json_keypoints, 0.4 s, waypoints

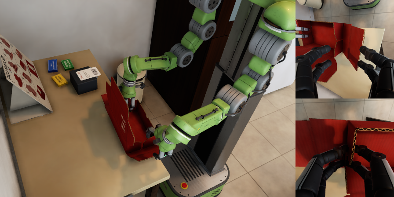R 485 -136 39, 14 4 -99, 1 100 4, 0, tips 20 2 141, 18 16 145, -18 7 143, -18 -7 143. L 508 196 164, -2 -46 -89, 3 89 -46, 60, tips 19 39 146, 18 -38 146, -18 -38 147, -18 38 147. Base. Camera 937 717 1062, -40 -59 -70, -87 47 11
{"right": {"points": [468.8, -140.1, 157.8, 485.0, -145.7, 38.6, 485.1, -125.7, 39.4], "thumb": [19.6, 2.3, 141.5], "index": [18.4, 15.8, 145.2], "middle": [-18.4, 7.1, 142.9], "ring": [-18.4, -7.1, 142.8]}, "left": {"points": [509.9, 251.7, 270.4, 508.7, 231.9, 145.4, 506.5, 160.7, 182.5], "thumb": [18.8, 38.5, 146.2], "index": [18.4, -37.8, 146.4], "middle": [-18.4, -38.2, 146.7], "ring": [-18.4, 38.3, 146.6]}, "base": [0.0, 0.0, 0.000]}

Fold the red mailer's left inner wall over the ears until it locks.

{"right": {"points": [468.4, -139.3, 158.2, 484.5, -145.1, 39.0, 484.7, -125.1, 39.7], "thumb": [19.3, 14.5, 133.3], "index": [18.4, 3.8, 141.3], "middle": [-18.4, -3.5, 138.7], "ring": [-18.4, 3.2, 138.0]}, "left": {"points": [508.8, 237.2, 218.2, 508.3, 209.8, 94.6, 506.2, 140.9, 136.0], "index": [18.4, -38.0, 147.0], "middle": [-18.4, -38.3, 146.6], "ring": [-18.4, 38.3, 147.1]}, "base": [0.1, 0.1, 0.000]}
